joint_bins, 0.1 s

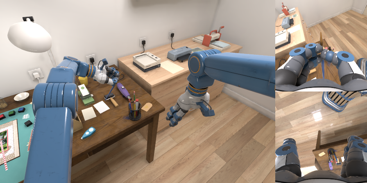R joints -12 27 8 91 -24 71 -86, 478 -100 327, 0 0 -100, -41 91 0, 115, tips 0 -72 116, 15 70 117, -15 70 117. L joints 4 54 -36 50 74 79 -25, 684 247 317, 45 -75 -48, -89 -43 -16, 0, tips 0 11 107, 15 -8 111, -15 -8 111. Torso joints 151. Camera 65 16 747, 77 14 -62, 19 -98 0

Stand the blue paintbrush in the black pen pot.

128 128 128 128 128 128 128 255 128 128 128 128 128 128 128 128 128 128 126 134 134 138 123 128 0 128 128 128 128 130 127 128 128 128 128
